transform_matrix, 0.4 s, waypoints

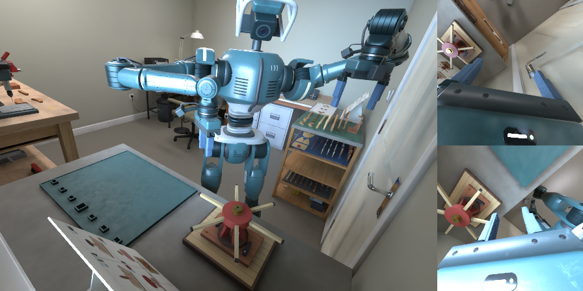R 336 -204 242, 0 2 -100, -95 -32 -1, 50. L 399 220 448, 0 0 -100, 0 100 0, 110. Base. Camera 943 -261 575, -88 15 -46, 11 99 10
right matrix: 0.324 -0.946 0.004 0.336 -0.946 -0.324 0.022 -0.204 -0.020 -0.011 -1.000 0.242; gripper: 0.050
left matrix: -1.000 -0.001 -0.001 0.399 -0.001 1.000 -0.001 0.220 0.001 -0.001 -1.000 0.448; gripper: 0.110
base: 0.000 0.000 0.000

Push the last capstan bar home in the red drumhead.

right matrix: 0.324 -0.946 -0.005 0.296 -0.946 -0.324 0.019 -0.238 -0.020 -0.001 -1.000 0.237
left matrix: -1.000 -0.001 0.000 0.398 -0.001 1.000 0.000 0.220 0.000 0.000 -1.000 0.448
